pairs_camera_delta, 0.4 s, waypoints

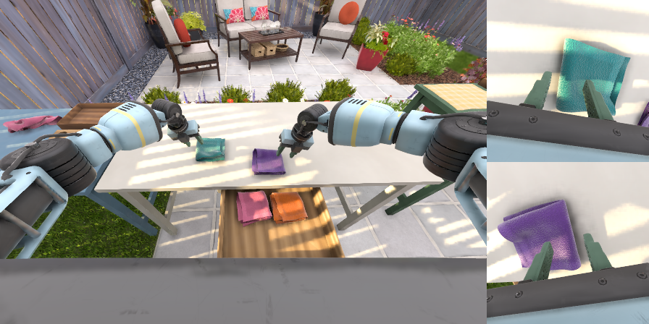R 174 -34 688, -19 49 85, 98 12 15, 48. L -216 -87 733, 17 38 91, 98 -16 -12, 50. Base. Head 0 52. Camera 1360, 0 -62 -78

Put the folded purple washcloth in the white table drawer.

R: position x=-2 y=+23 z=+28 rotation rx=+0.1 ry=-1.1 rz=-1.8 | L: position x=-1 y=+0 z=+0 rotation rx=+0.2 ry=-0.2 rz=+0.0 | head pan=+0.1 tilt=+0.0
